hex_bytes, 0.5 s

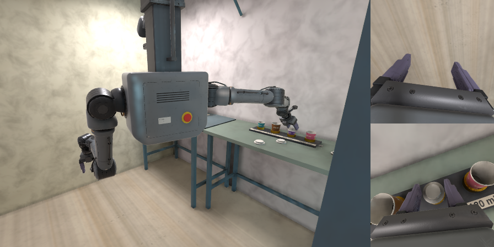R 780 413 1308, 64 68 36, 49 0 -87, 53. L -606 622 1089, 2 100 9, 96 -4 27, 94. Base. Camera 1299, 0 28 96, 100 1 0

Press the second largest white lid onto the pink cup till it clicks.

69283265C7F47DC81B3E3800800800800800800000800800800
